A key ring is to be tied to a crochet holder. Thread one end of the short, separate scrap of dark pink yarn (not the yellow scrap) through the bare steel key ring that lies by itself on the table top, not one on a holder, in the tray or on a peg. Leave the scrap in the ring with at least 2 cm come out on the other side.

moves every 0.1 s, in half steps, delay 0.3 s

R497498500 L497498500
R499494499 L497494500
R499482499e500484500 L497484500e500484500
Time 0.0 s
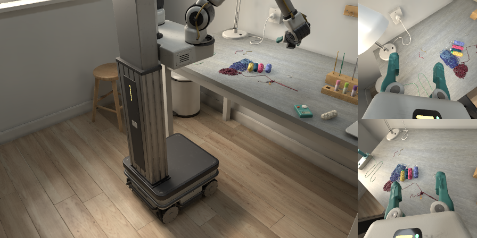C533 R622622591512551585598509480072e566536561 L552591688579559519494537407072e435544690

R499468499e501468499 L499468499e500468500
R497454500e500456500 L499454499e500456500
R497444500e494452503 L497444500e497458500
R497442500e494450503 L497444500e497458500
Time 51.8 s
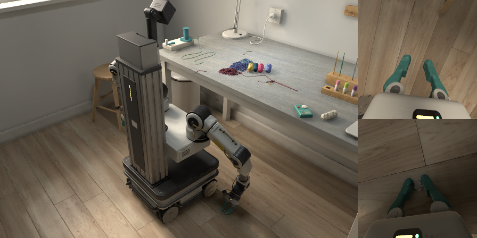C533 R558860555447574459438500579015e571749549 L403806711475593527573500569027e411682674

hold
hold
R501502499
hold
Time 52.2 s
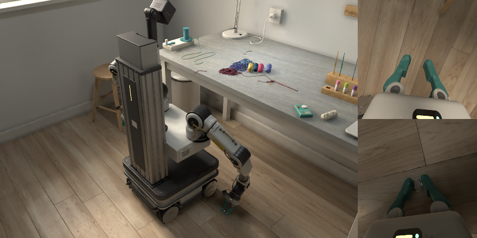C533 R559860554447574459438500579015e571749549 L403806711475593527573500569027e411682674

hold
hold
hold
hold
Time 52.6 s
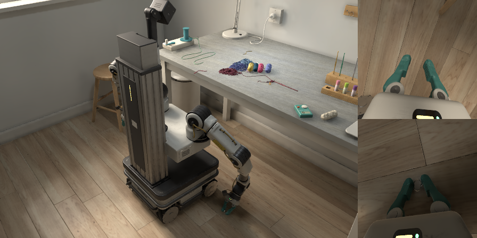C533 R559860554447574459438500579015e571749549 L403806711475593527573500569027e412682675

hold
R500502500500500500497
hold
hold
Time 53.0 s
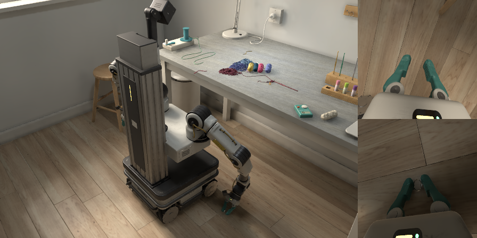C533 R559860554447574459438500579015e571749549 L403806711475593527573500569027e412682674

hold
hold
R497502500
hold
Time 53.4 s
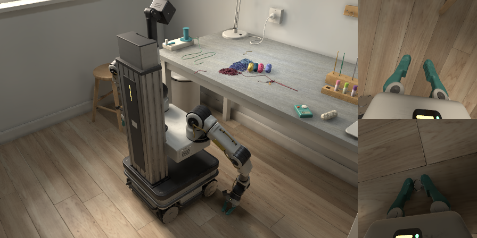C533 R559860554448574459438500579013e570750549 L403806711475593527573500569027e412682675

hold
R500502500
hold
R500502500
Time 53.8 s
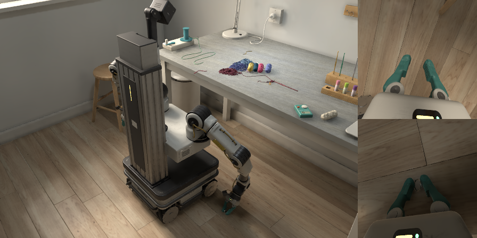C533 R559860554448574458438500579012e570750549 L403806711475593527573500569027e411682674

hold
hold
hold
hold
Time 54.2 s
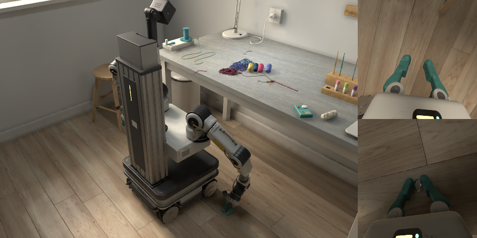C533 R559860554448574459438500579012e570750549 L403806711475593527573500569027e412682675

hold
R500502500500498500496
hold
hold
hold
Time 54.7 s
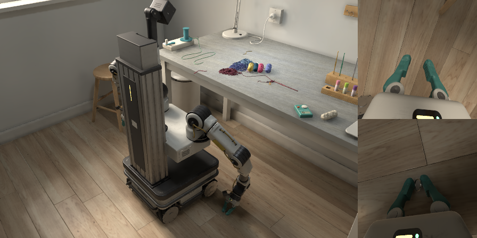C533 R559860554448574459438500579012e570750549 L403806711475593527573500569027e412682675

hold
hold
hold
hold
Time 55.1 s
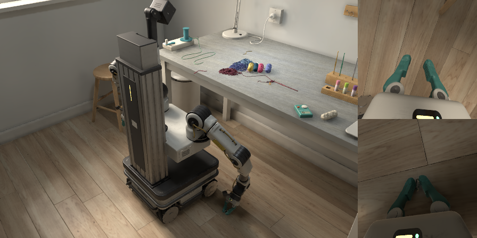C533 R559860554448574458437500578007e570750549 L403806711475593527573500569027e411682674

R500502500500500500505
R501502499
hold
hold
hold
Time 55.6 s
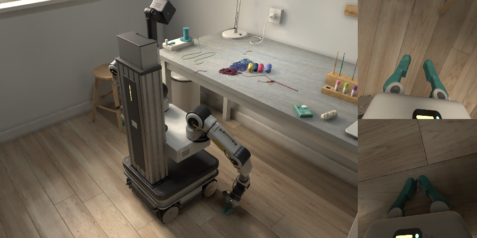C533 R559860554448574458437500578007e570750549 L403806711475593527573500569027e411682674

hold
R497502500500502500497
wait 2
R500502500
hold
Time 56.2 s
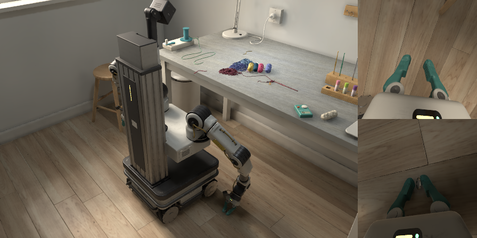C533 R559860554448574458438500578011e570750549 L403806711475593527573500569027e411682674

hold
hold
R500500500
R500498500
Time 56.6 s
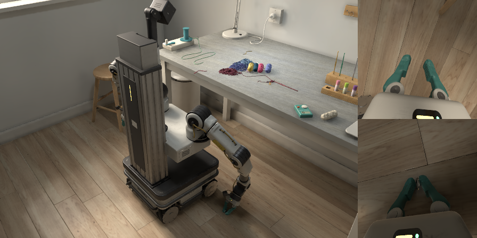C533 R559860554447574458438500579007e570750549 L403806711475593527573500569027e411682674

R501496501
R504494501
R506494503
R506496503
hold
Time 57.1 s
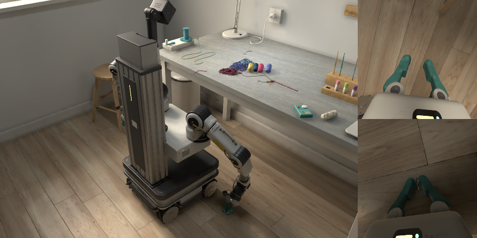C533 R559860554448574458438500579007e571750549 L403805711475593527573500569027e411682674

hold
hold
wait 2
R500498500
R501496501
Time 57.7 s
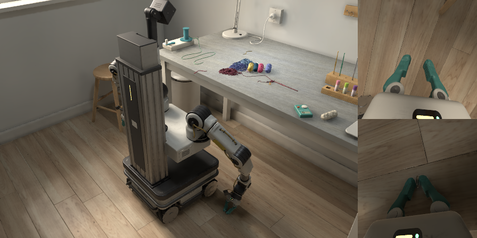C533 R560859554448574458438500579007e571749549 L403805711475593527573500569027e412682675

hold
R501496501
hold
hold
hold
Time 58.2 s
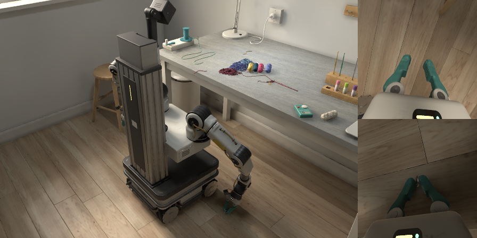C533 R560859554448574458438500579007e571749549 L403805711475593527573500569027e411682674

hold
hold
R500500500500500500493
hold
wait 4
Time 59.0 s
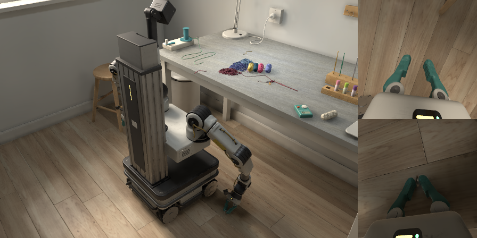C533 R560859555448574458438500579007e571749549 L403805711475593527573500569027e411682674

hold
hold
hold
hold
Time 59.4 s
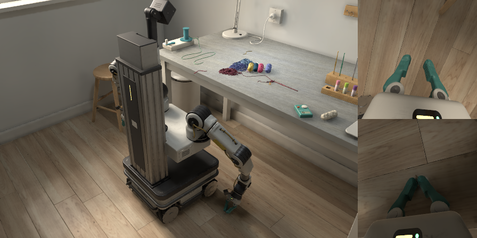C533 R560859555448574458438500579002e571749549 L403805711475593527573500569027e411682674

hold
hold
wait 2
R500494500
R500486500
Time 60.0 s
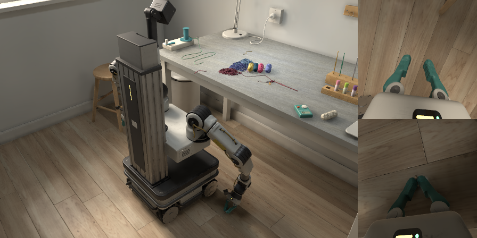C533 R560859555448574458438500579001e571749549 L403806711475593527573500569027e411682674

R500476497
R499468493
R499466487501500501500
R499468484
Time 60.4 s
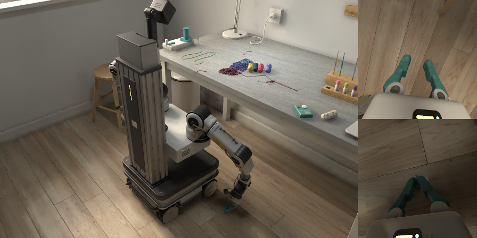C533 R560857555448574458438500578000e572747548 L403805711475593527573500569027e411682674

R499474484
R497482489
R500492494
hold
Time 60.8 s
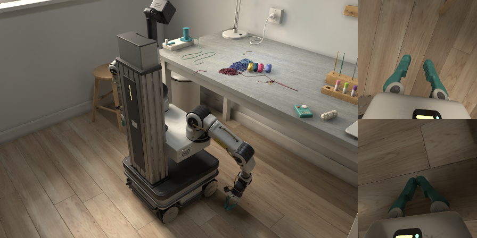C533 R560850552448575459438500578000e573741544 L403806711475593527573500569027e411682674

hold
hold
hold
R494492491501500499500
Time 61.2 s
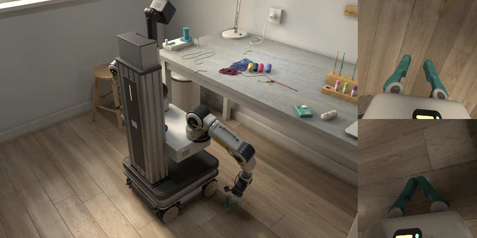C533 R560849551447574459438500578000e573739542 L403805711475593527573500569027e411682674

R489484483503500497500
R481472471506500494500
R474462462507500493500e484450452
R468454453506500492500e477438445
R465452450506500492500
R464450449507500490500
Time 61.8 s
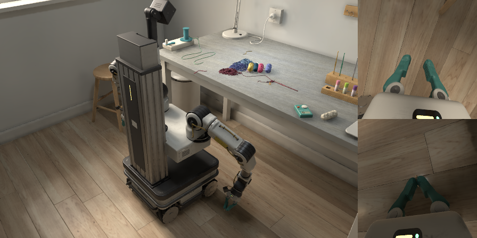C533 R558846548449576460438499578000e573735538 L403805711475593527573500569027e411682674

R465450450509500492500
R465450450509500492500
R465452450507500493500e457432464 Le501500501
R465452450506500492500e452436468
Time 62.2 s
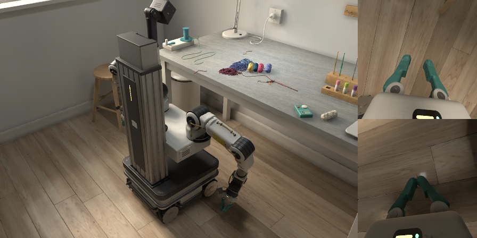C533 R552836538455582464437500578000e568721528 L403805711475593527573500569027e411682674

R468458456506500492500
R476466464504500493500
R485476476
R493488487501500499500
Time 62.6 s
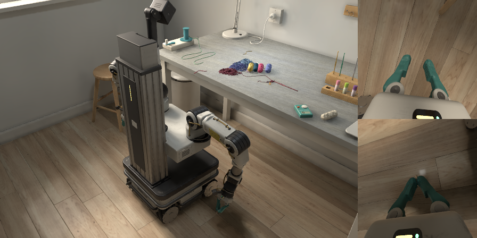C533 R545826528460586469437500578000e559707520 L403805711475593527573500569027e412682675

hold
hold
hold
R500498500 L500498500
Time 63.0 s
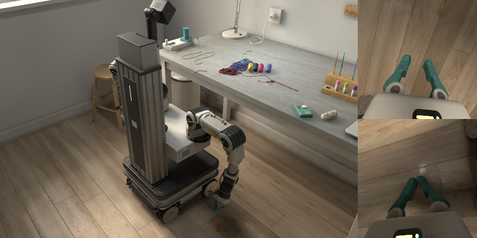C533 R541821523464588471437500578000e554700518 L403805711475593527573500569027e412682675

R500494500e497494497 L500494500e499494499
R500486500e497488497 L500486500e499488499
R500480500e499480499 L500478500e500480500
R500472500e500474500 L500472500e500474500
R500466500e500466500 L500466500e500466500
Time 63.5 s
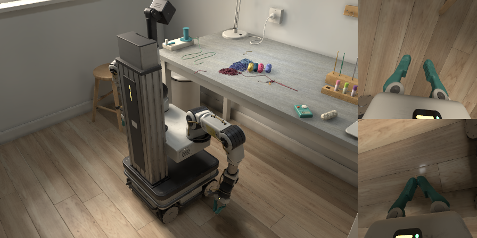C533 R541821522464589471437500578000e554699518 L403805711475593527573500569027e412682675

R501460501e500460500 L501460501e500460500
R501454501e501456501 L501454501e503456500
R500446500e500448503 L500446500e504448499
R500448500e500448503 L500448500e504448499
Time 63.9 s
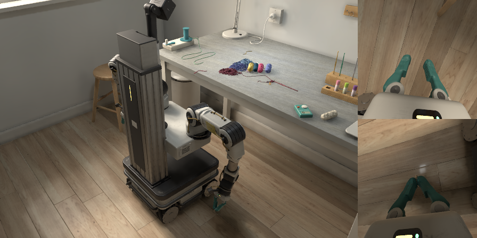C533 R541815522464589471437500578000e554694518 L403800711475593527573500569027e412677674

R500454500e500454500 L500454500e500456500
R500456500e500456500 L500456500e499456501
R500454500e500454500 L500454500e500454500
R500456500e500456500 L501456501e500458500
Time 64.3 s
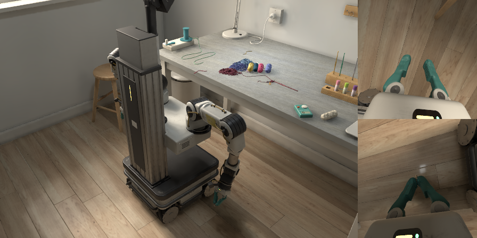C533 R541805523464589471437500578000e554684518 L403789711474593527573500569027e412666674

R500456500e500458500 L501458501e500458500
R500458500e500460500 L500458500e499460501
R500456500e500458500 L500456500e500456500
R500458500e500460500 L500458500e500458500
